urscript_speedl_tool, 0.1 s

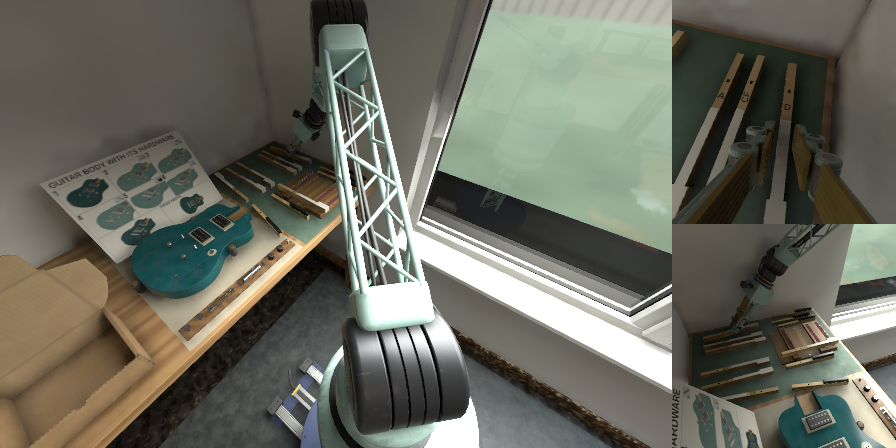R -221 685 1182, -51 79 34, 53 -3 85, 25. Base. Camera 1577, 0 72 70, 100 0 0

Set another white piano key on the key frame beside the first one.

speedl(in_tool([0.000, 0.000, 0.000, 0.00, 0.00, 0.00]), a=5)
rq_move(255)
set_base([0.000, 0.000, 0.00])
